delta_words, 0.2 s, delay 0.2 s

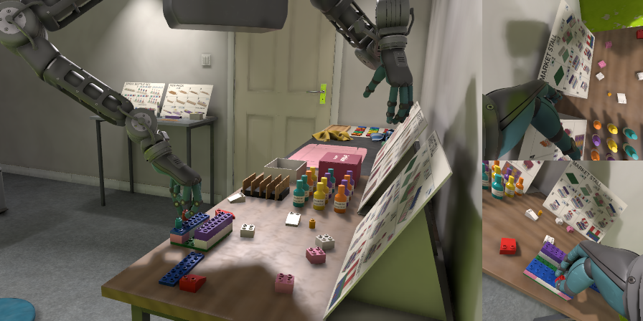R -125 326 884, 1 100 -1, 91 -1 -41, 6, tips 15 35 124, 24 54 125, 6 58 125, -10 43 56. L 348 82 999, -16 89 43, -30 -46 83, 96, tips 15 12 123, 21 -106 124, 4 -106 125, -13 -107 122. Base. Camera 390, 0 22 97, 100 -2 0

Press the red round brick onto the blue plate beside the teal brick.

R down 6 away 2 tipaway 1 tipright 2 close 6t502514496i498493498m500493497r500500500 B500500500
